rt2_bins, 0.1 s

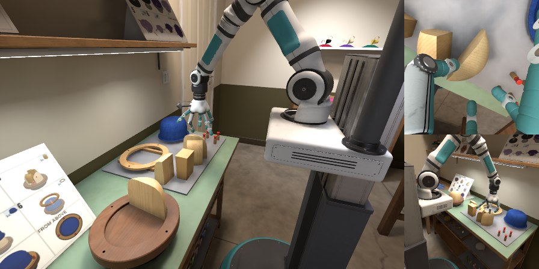R 502 -168 963, 1 -1 -100, -37 -93 0, 69, tips 0 -43 147, 113 -37 129, 25 34 147, -25 35 147, -111 -36 131. Base. Camera 167 740 1349, 30 -86 -40, -94 -34 2

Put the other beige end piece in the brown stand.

0 129 128 117 128 128 127 132 128 128 128 128 128 128 128 128 128 128 128 128 128 128 128 128 128 128
